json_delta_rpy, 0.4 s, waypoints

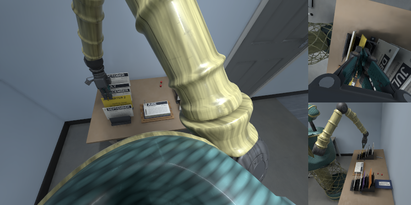R 645 4 937, -23 9 -97, 91 -34 -25, 2. Base. Head -30 54. Camera 114 -37 1477, 51 -29 -81, -50 -87 0

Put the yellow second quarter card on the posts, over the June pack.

{"arm": {"position": {"x": 0.8, "y": -48.1, "z": 75.2}, "rotation": {"roll": -0.1, "pitch": -0.1, "yaw": 0.2}, "grip": 0.00}, "base": {"forward": 0.2, "left": 0.0, "turn_left": 0.1}}
